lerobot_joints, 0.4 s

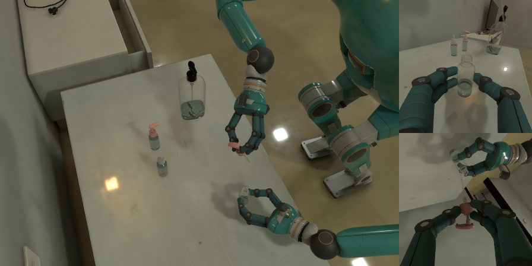R joints 120 48 -77 111 40 -45 -4, 598 134 645, 49 68 -55, -53 73 43, 14, tips 0 -16 145, 12 16 147, -12 14 146. L joints 44 59 -12 91 136 -40 1, 602 217 502, 48 -85 -21, -87 -50 3, 25, tips 0 21 145, 12 -20 146, -12 -21 146. Torso joints 132. Camera 886 600 1455, -20 -55 -81, -94 35 0
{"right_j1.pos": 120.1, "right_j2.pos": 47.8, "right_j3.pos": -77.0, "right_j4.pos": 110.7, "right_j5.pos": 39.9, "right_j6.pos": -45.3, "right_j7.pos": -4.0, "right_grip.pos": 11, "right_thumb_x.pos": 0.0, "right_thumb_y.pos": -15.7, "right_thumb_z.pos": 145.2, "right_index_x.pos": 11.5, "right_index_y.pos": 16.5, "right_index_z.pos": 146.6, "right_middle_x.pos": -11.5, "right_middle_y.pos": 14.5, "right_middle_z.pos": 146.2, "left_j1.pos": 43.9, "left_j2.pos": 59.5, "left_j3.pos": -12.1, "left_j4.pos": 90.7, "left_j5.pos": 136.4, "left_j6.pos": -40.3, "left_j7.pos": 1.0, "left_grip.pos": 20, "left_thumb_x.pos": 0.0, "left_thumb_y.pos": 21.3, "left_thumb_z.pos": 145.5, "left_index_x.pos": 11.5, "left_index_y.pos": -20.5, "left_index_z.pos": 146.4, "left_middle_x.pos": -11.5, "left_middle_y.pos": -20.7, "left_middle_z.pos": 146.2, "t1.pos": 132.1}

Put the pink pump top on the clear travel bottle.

{"right_j1.pos": 114.2, "right_j2.pos": 45.5, "right_j3.pos": -79.0, "right_j4.pos": 108.3, "right_j5.pos": 15.2, "right_j6.pos": -32.4, "right_j7.pos": -10.9, "right_grip.pos": 0, "right_thumb_x.pos": 0.0, "right_thumb_y.pos": -6.7, "right_thumb_z.pos": 141.9, "right_index_x.pos": 11.5, "right_index_y.pos": 8.5, "right_index_z.pos": 144.3, "right_middle_x.pos": -11.5, "right_middle_y.pos": 9.5, "right_middle_z.pos": 144.2, "left_j1.pos": 44.0, "left_j2.pos": 59.3, "left_j3.pos": -12.1, "left_j4.pos": 90.5, "left_j5.pos": 136.4, "left_j6.pos": -40.4, "left_j7.pos": 0.9, "left_grip.pos": 8, "left_thumb_x.pos": 0.0, "left_thumb_y.pos": 8.1, "left_thumb_z.pos": 141.1, "left_index_x.pos": 11.5, "left_index_y.pos": -8.9, "left_index_z.pos": 142.4, "left_middle_x.pos": -11.5, "left_middle_y.pos": -9.9, "left_middle_z.pos": 143.3, "t1.pos": 132.9}
